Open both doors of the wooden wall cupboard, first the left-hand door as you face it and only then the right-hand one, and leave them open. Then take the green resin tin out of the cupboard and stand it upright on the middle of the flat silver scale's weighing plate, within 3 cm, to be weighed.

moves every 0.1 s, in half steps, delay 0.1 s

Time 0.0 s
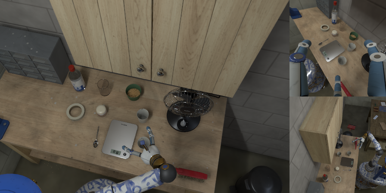C562 R496819353457560567590530531142t500418647i571541647m429541647e448797285

hold
R500496500
R500488500e500488500
R500476500e500474500
R500464500e500464500
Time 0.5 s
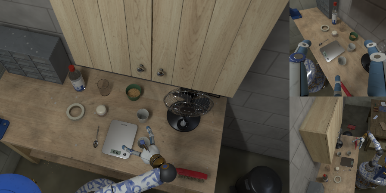C562 R496816353457560567590530531142t500418647i571541647m429541647e448794285

R500456500e500460502
R500450500e501458504
R500452500e501458504
R500458500e500460502
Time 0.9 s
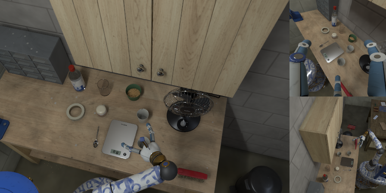C562 R496805353457560567590530531142t500418647i571541647m429541647e448785286

R500460500e500460500
R500458500e500460500
R500462500e500460500
R500462500e500460500
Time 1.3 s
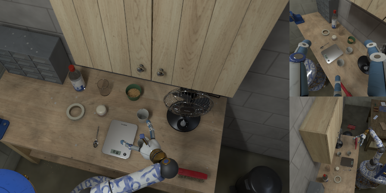C562 R496796353457560567590530531142t500418647i571541647m429541647e448776286

R500460500e500460500
R500460500e500460500
R500460500e500460498
R500460500e500460498
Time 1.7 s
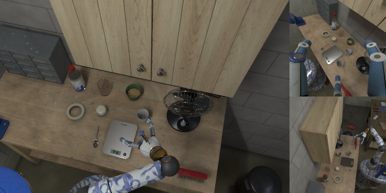C562 R496788353457560567590530531142t500418647i571541647m429541647e448767286

R500460500e500460500
R500460500e500460500
R500462500e500460500
R500468500e499460496
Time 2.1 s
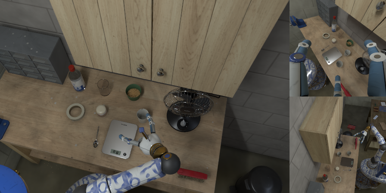C562 R496779353457560567590530531142t500418647i571541647m429541647e448758286

R500478500e499466494
Re499484496
hold
hold
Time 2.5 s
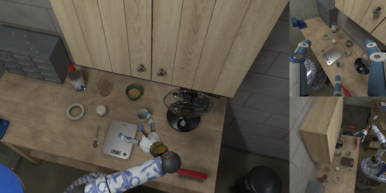C562 R496776353457560567590530531142t500418647i571541647m429541647e448754285

hold
hold
R500496528499514496500t500505500i496498500m504498500
R498492559501528492500t500510500i491495500m509495500
R495488567501534490500t500511500i490494500m510494500
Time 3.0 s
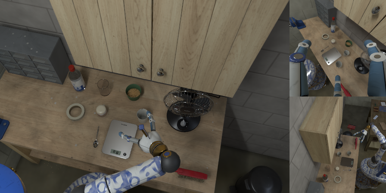C562 R496776358463561570593528525141t500422647i568539647m432539647e446754280

R497490567502536488500t500509500i491495500m509495500
R497490569504534487500t500507500i491495500m509495500
R495488569509532489500t500505500i491495500m509495500
R495490569515530488500t500505500i491495500m509495500
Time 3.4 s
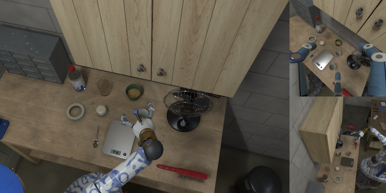C562 R496774373486562577598520501114t500434647i556532647m444532647e443755275

R495492569521528487500t500506500i491495500m509495500
R494492563526522486500t500508500i491494500m509494500
R493494557530514486500t500508500i491494500m509494500
R493494551532510486500t500508500i490494500m510494500
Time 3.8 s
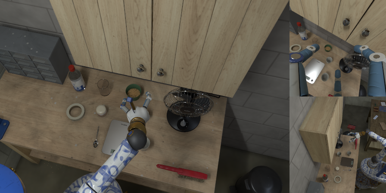C562 R496772388506549587598512486091t500442647i545526647m455526647e441756271

R494494545534506485500t500508500i490494500m510494500
R493494541534504485500t500508500i489494500m511494500
R495494537535504487500t500509500i490495500m510495500
R496494529529504488500t500512499i495497499m505497499
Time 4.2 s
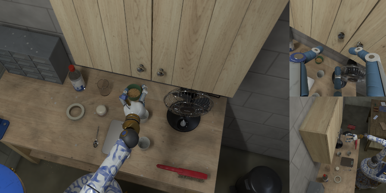C562 R494770398514525596599505485066t500452647i533519647m467519647e448757267

R499496522521502491500t500512499i496498499m504498499
R498492518517502494500t500502499
R499500524515502494500t500507498i487493496m513493496
R501506538515502494500t500502500i499500500m501500500
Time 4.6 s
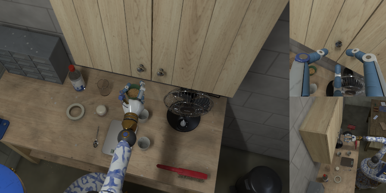C562 R494768404516508598599501483051t500462646i527516646m473516646e474766262

R503504550514500496500t500503501
R499500540508500497500t500502501
R496498519t500507498i492495497m508495497
R497498504502500500500t500516494i479487490m521487490
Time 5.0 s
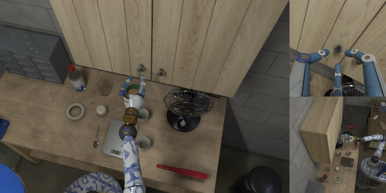C562 R495769413517501599599500483046t500467646i526515646m474515646e490773270

R500498502t500501500i499499500m500499500
Rt500495503i510506504m490506504
hold
hold
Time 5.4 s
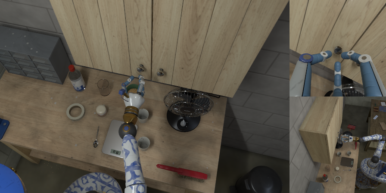C562 R495769413517500599599500483038t500470646i522513645m477513645e491774270

hold
R502498516t500499500
R506498531m499500500
R509498539e513500539
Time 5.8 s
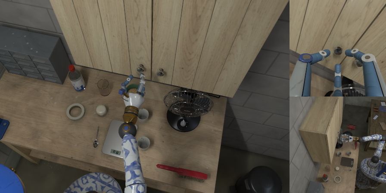C562 R495769415517500599599500483046t500469647i527516647m473516647e492773274

R507498537
R507498537
R507498535t500503500i498498500m502499500
R505498522t500509500i493496500m507496500
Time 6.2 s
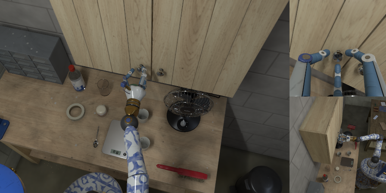C562 R497768424517500599599500483046t500468647i527516647m473516647e494773282

R501498508t500512500i490494500m510494500
R500498502t500512500i489494500m511494500
R501500504t500502499i497498498m504498498
Rt500511493i486492491m517490490
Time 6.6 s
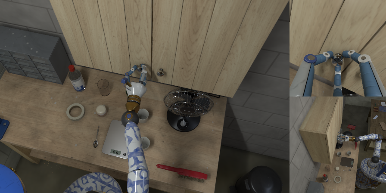C562 R497768426517500599599500483026t500479647i517510647m480511648e494773284

Rt500519488i478487484m524486483
Rt500520488i478487484m524486483
Rt500520488i481489486m521488485
R501498492t500523486i478487483m524485482
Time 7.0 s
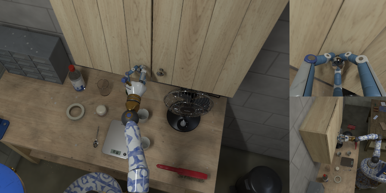C562 R497769427517500599599500483011t500484643i510505641m488507641e494773284

R497498480500504500500
R491498463500510500500t500524485i477486482m525484481
R477498434502516500500t500525485i477486483
R462498410502520498500e469492429
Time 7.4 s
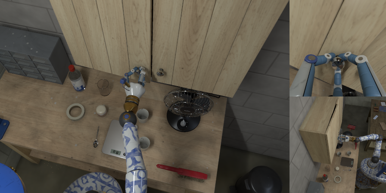C562 R495768422522501597597500478010t500485643i509505641m488507641e490771278

R451498402500522498500e460490427
R445500406500522500500e459492435
R440500413500520500500t500527483i478487483m525484482e463494446
R436500416500520500500e466496458
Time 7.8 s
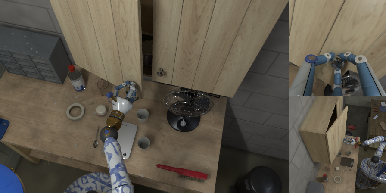C562 R484768401539500592592500461010t500483644i509504641m489506641e481769264

R429500421500522498500t500528481m524484483e468494474
R424502425500522498500e468488488
R420502432500520500500e466482500
R419502438500518500500t500529481i479488484m522484484e463478513
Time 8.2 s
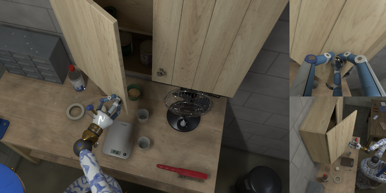C562 R468768384555500584584500445011t500481645i509503641m489505641e473765262

R433502452500514498500e470482516
R453502468500508498500t500524486i484491489m517488489
R476502483500502500500t500509496i494497497m506496497
R489502491t500500499i500501500m500500501
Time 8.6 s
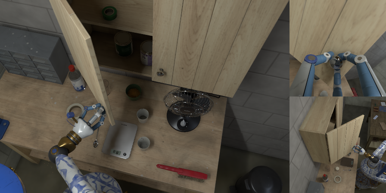C562 R455768376564500576576500436012t500480646i509503641m489505641e466762265

R491502491t500500499i501501500m499501500
R487502490t500500499i501502500m498502501
Rt500501499i501502500m498502500
R497500496t500497499i507506502m493505502
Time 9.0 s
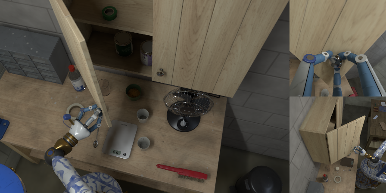C562 R452768374564500577577500436017t500476647i512503642m488505641e466762265

Rt500491499i516513504m484511505
Rt500490499i519515504m481514505
Rt500494500i513510503m489508503
Rt500499500i504503501m497502501
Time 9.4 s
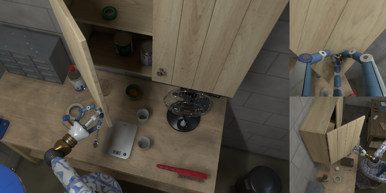C562 R452768374563500577577500437049t500466646i527516645m472516646e467762265

Rt500501501i500500501
hold
hold
R488500467498486500500
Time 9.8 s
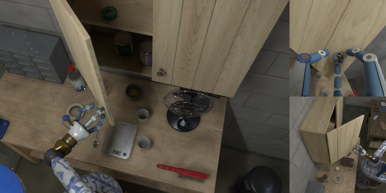C562 R452768374563500577577500437051t500467647i529517647m471516646e467762265

R481500434494470503500
R512496426494464503500e613590439
R547496441494464503500e628618447
R571500456492464503500e626640461
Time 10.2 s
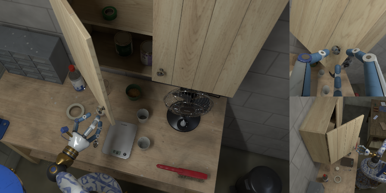C562 R452768362545503589589499455050t500467647i529517647m472516646e489781253

R580500465492464503500e614648481
R588496493496466503500e598640509
R594496524498468500500e579622534
R595500544498468500500e555600533
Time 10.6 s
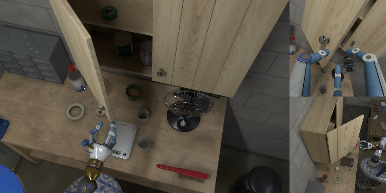C562 R470768358519508598598500481050t500467647i529517647m472516646e511811254

R591500551498470500500e526566511
R579498562500470500500e511532507
R561498577500470500500e514508526
R522498590500472500500e509474539
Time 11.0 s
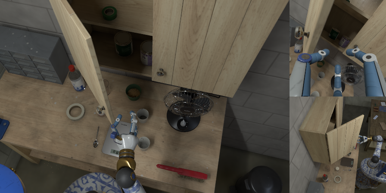C562 R488768371494509599600500505050t500467647i529517647m472516646e516821259

R480498593500474498500e501448538
R450498579502478498500e490434530
R439498560502484500500e482432516
R437500526500492500500e477444497
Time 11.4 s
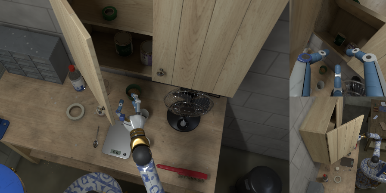C562 R482769389476509597597500524050t500467647i529517647m472516646e515809266

R434500492e473456477
R428498471e467460462
R421500466
R417502465500502500500
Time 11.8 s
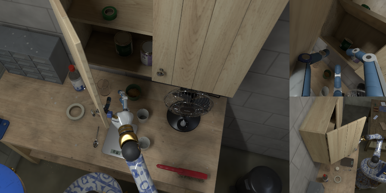C562 R468768387474509596597500526050t500467647i529517647m472516646e508799259

R414502461
R410502459500502500500e444460457
R412502461500502500500e443464463
R412500463500502500500
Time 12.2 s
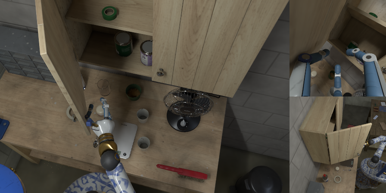C562 R449768379477508597597500524050t500467647i529517647m472516646e495790248

R413500465498502500500
R415500471
R418502476500502500500
R423500482
